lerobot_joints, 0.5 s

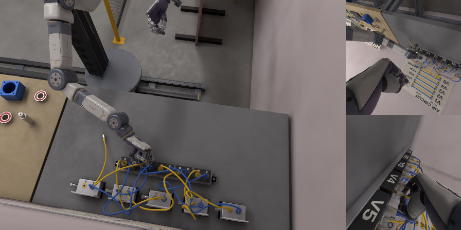R joints 18 57 -8 64 5 -24 -22, 590 -764 79, 23 -90 -36, 97 24 0, 1, tips 17 35 106, 18 57 108, 6 46 63, -10 43 56, -22 42 51. L joints 101 10 -99 86 -22 18 5, 538 -249 333, 54 -84 4, 72 48 51, 0, tips 12 -51 120, 19 -46 124, 3 -52 125, -13 -51 122, -28 -53 109. Torso joints 708. Base. Camera 790 -933 1184, -12 37 -92, 96 28 -1
{"right_j1.pos": 18.2, "right_j2.pos": 57.0, "right_j3.pos": -7.5, "right_j4.pos": 64.5, "right_j5.pos": 5.1, "right_j6.pos": -24.4, "right_j7.pos": -22.3, "right_grip.pos": 1, "right_thumb_x.pos": 17.3, "right_thumb_y.pos": 35.4, "right_thumb_z.pos": 106.2, "right_index_x.pos": 18.4, "right_index_y.pos": 57.1, "right_index_z.pos": 108.2, "right_middle_x.pos": 6.5, "right_middle_y.pos": 45.6, "right_middle_z.pos": 62.6, "right_ring_x.pos": -10.1, "right_ring_y.pos": 43.3, "right_ring_z.pos": 55.5, "right_little_x.pos": -21.7, "right_little_y.pos": 41.5, "right_little_z.pos": 50.8, "left_j1.pos": 101.4, "left_j2.pos": 9.8, "left_j3.pos": -99.2, "left_j4.pos": 86.4, "left_j5.pos": -22.2, "left_j6.pos": 17.8, "left_j7.pos": 4.8, "left_grip.pos": 0, "left_thumb_x.pos": 11.5, "left_thumb_y.pos": -50.7, "left_thumb_z.pos": 120.4, "left_index_x.pos": 19.4, "left_index_y.pos": -46.5, "left_index_z.pos": 123.9, "left_middle_x.pos": 2.7, "left_middle_y.pos": -51.9, "left_middle_z.pos": 125.1, "left_ring_x.pos": -12.5, "left_ring_y.pos": -51.0, "left_ring_z.pos": 121.9, "left_little_x.pos": -27.6, "left_little_y.pos": -53.1, "left_little_z.pos": 109.2, "t1.pos": 708.3, "forward.pos": 0.0, "left.pos": 0.0, "turn_left.pos": 0.0}

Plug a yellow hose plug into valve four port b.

{"right_j1.pos": 19.5, "right_j2.pos": 54.4, "right_j3.pos": -7.7, "right_j4.pos": 60.5, "right_j5.pos": 2.9, "right_j6.pos": -22.0, "right_j7.pos": -22.2, "right_grip.pos": 0, "right_thumb_x.pos": 21.1, "right_thumb_y.pos": 57.2, "right_thumb_z.pos": 92.0, "right_index_x.pos": 23.0, "right_index_y.pos": 37.6, "right_index_z.pos": 94.2, "right_middle_x.pos": 6.5, "right_middle_y.pos": 45.2, "right_middle_z.pos": 61.9, "right_ring_x.pos": -10.5, "right_ring_y.pos": 42.8, "right_ring_z.pos": 56.0, "right_little_x.pos": -21.7, "right_little_y.pos": 42.1, "right_little_z.pos": 50.4, "left_j1.pos": 101.4, "left_j2.pos": 9.8, "left_j3.pos": -99.2, "left_j4.pos": 86.4, "left_j5.pos": -22.2, "left_j6.pos": 17.7, "left_j7.pos": 4.8, "left_grip.pos": 1, "left_thumb_x.pos": 18.5, "left_thumb_y.pos": -66.8, "left_thumb_z.pos": 111.8, "left_index_x.pos": 19.6, "left_index_y.pos": -35.6, "left_index_z.pos": 118.1, "left_middle_x.pos": 4.8, "left_middle_y.pos": -43.2, "left_middle_z.pos": 120.7, "left_ring_x.pos": -12.5, "left_ring_y.pos": -51.9, "left_ring_z.pos": 121.9, "left_little_x.pos": -27.5, "left_little_y.pos": -53.1, "left_little_z.pos": 109.2, "t1.pos": 707.8, "forward.pos": 0.1, "left.pos": 0.0, "turn_left.pos": 0.0}
